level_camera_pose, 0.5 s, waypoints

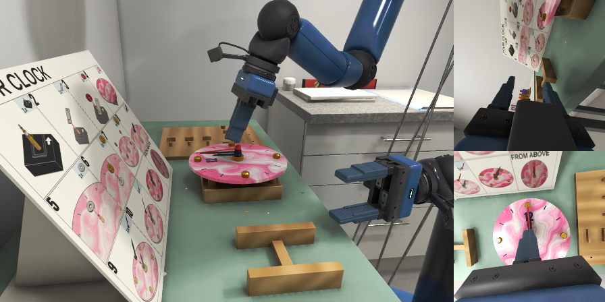R 17 197 604, -34 94 -7, -22 -1 98, 0. L 182 237 430, -94 0 -33, 0 100 0, 60. Base. Camera 1157, 0 36 93, 100 -1 0
R504549401466594493478499598000 L545559358406500467500600500060 B500500500

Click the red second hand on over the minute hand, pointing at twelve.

R504551401466594493478499597000 L546559358
